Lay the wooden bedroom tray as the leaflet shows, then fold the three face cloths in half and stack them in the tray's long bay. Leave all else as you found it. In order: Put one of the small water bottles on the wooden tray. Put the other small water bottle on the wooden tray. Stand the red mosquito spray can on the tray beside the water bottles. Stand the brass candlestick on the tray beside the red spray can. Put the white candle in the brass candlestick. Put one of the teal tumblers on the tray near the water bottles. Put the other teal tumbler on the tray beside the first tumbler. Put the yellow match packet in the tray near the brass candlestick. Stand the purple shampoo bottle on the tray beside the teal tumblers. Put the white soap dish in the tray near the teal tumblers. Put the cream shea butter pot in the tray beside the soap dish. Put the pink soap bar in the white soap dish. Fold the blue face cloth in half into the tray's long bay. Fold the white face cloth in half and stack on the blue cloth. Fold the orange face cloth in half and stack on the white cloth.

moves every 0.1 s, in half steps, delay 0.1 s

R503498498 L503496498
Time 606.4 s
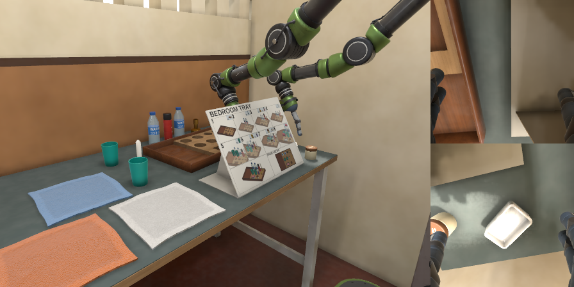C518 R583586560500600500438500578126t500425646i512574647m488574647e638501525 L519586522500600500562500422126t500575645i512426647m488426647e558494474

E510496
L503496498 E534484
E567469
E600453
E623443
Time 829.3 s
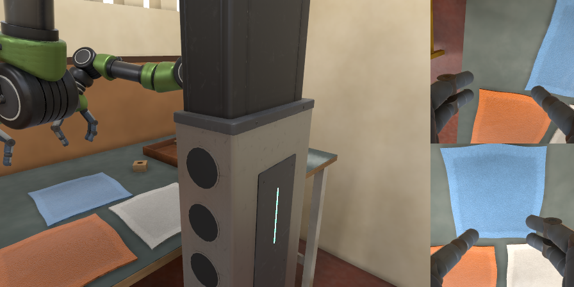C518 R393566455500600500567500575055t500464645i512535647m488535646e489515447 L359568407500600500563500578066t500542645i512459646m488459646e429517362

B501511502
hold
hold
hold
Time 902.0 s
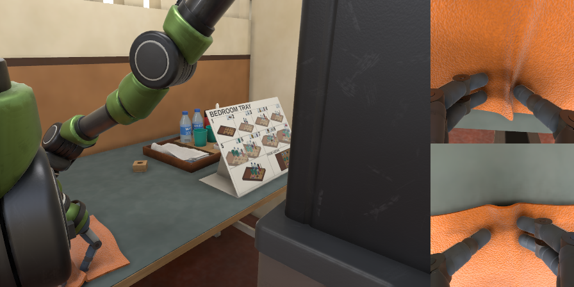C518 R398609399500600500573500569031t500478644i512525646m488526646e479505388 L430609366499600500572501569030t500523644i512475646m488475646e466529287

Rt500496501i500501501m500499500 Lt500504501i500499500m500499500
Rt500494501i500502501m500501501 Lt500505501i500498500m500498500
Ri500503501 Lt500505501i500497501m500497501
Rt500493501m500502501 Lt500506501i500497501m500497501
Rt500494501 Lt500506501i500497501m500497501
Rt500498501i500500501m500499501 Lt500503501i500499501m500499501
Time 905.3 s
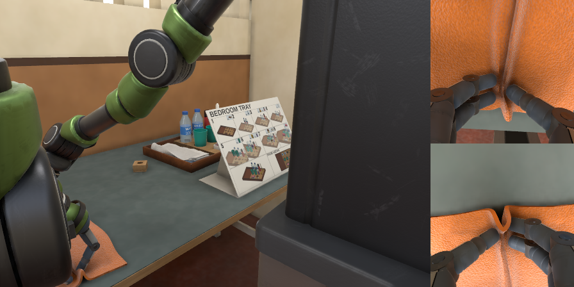C518 R398609399500600500572500569006t500490642i512513645m488512645e479505389 L430609366499600500572500569007t500511643i512486645m488486645e466529287

Rt500515493i500485495m500486495 Lt500484492i500515494
R502502496 Lm500515495
L504504499
Rt500514493i500486495m500486495
hold
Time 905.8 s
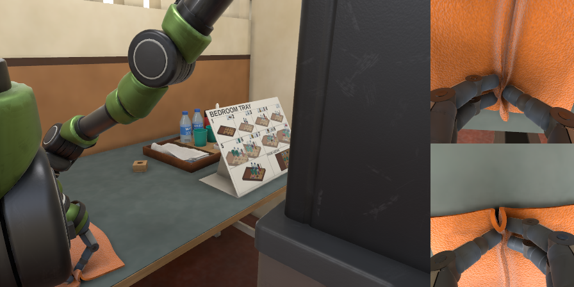C518 R398610399500600500572500569003t500491642i512511645m488511645e479505389 L430610366499600500572500569003t500509642i512489644m488488645e466529287

Ri500486494
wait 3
R502496496 L504498499
R502488496 L504492499
R502480496 L504482499
R503470498 L503472498
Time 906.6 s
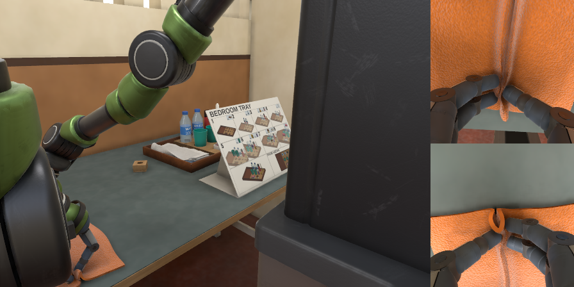C518 R398609399500600500572500569002t500491642i512510644m488510645e481507388 L430609366500600500573500569003t500509642i512489644m488489645e466529286

R504460499t500515493i500486495 L502462499
R504452499m500487494 L502454499t500485493
R506444501 L502446499
R503440501i500486494m500486494 L503440501
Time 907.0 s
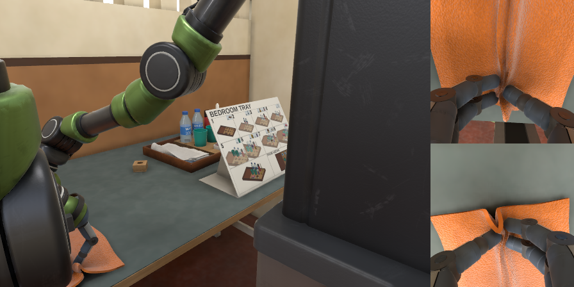C518 R398603399500600500572500569002t500491642i512510645m488510645e487511386 L430604366500600500573500569003t500509642i512489644m488489645e467529285

R503436501 L503436501499500498500i500513495m500514494
R503432501 L503434501
R503430501t500516492 L502432499
R503430501 L502430499
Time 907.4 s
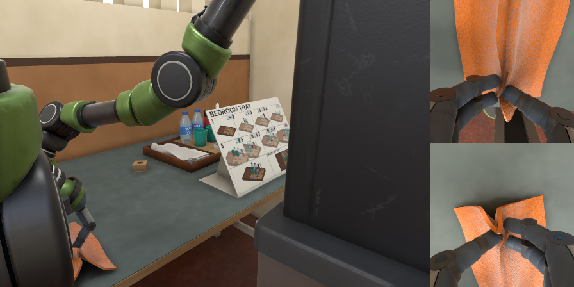C518 R398594399499600500572500569002t500491642i512510645m488509645e491515385 L430594366500600500572500569003t500509642i512490644m488489645e468529284

R503430501 L502430499
R502428499 L502430499
R502428499 L502430499
R502430499 L502430499
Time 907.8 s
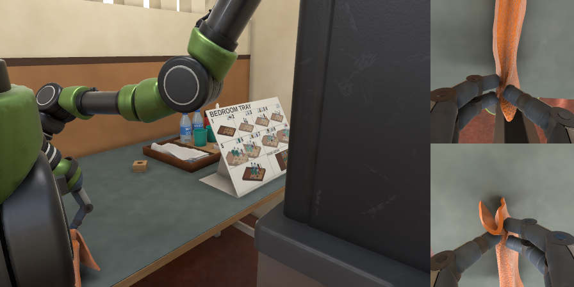C518 R399582399499600500572500569002t500491642i512510645m488509645e493516384 L430582366500600500572500569003t500509642i512490645m488489645e468529284

R502434499 L502432499
R502438499 L502438499
R502446499 L503446501
R503456501 L503456501
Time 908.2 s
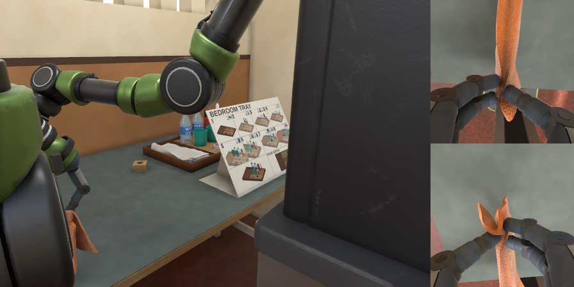C518 R398573399500600500572500569002t500491642i512510645m488509645e494516384 L430573366500600500572500569003t500509642i512490645m488489645e467529284

R503470501 L503470501
hold
hold
R502496499 L502498499
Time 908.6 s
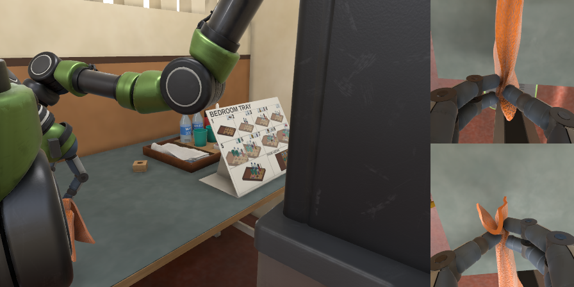C518 R399569399500600500572500569002t500491642i512510645m488509645e494516384 L430569366500600500572500569003t500509642i512490644m488489645e467529285

hold
hold
hold
B502497500
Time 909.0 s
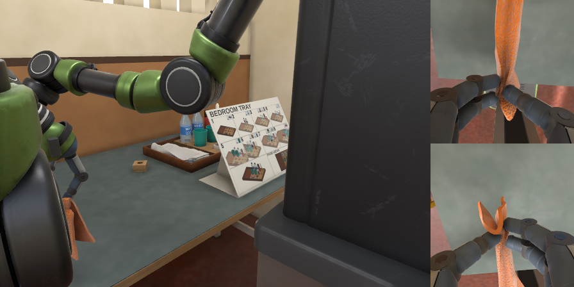C518 R399568399500600500572500569002t500491642i512510645m488509645e494516384 L430569366500600500572500569003t500509642i512490644m488489645e467529285

B505491500
B509483500
B513475500
B517468499
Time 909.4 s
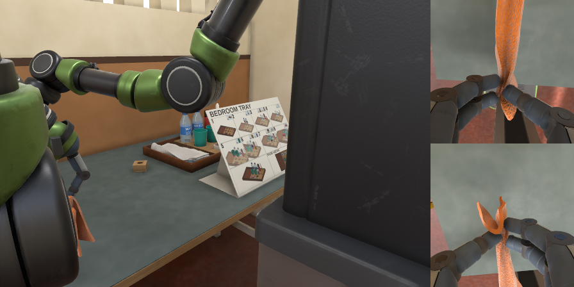C518 R399568403500600501572500569002t500491642i512510645m488509645e495516391 L430569370500600500572500569003t500509642i512490644m488489645e468529292

B520462499
B523456499
B526450499
B529445499
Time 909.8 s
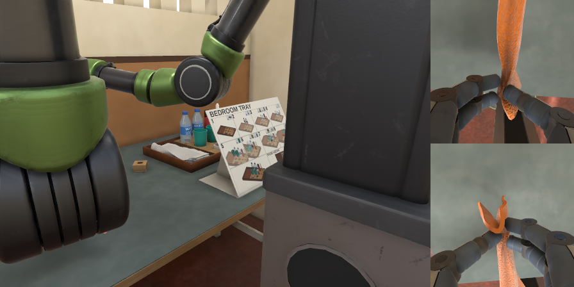C518 R405568426500600500573500569002t500491642i512510645m488509645e500516410 L436569393500600500573500569003t500509642i512490644m488489645e473529312

B531442499
B533439499
B534437499
B535435499
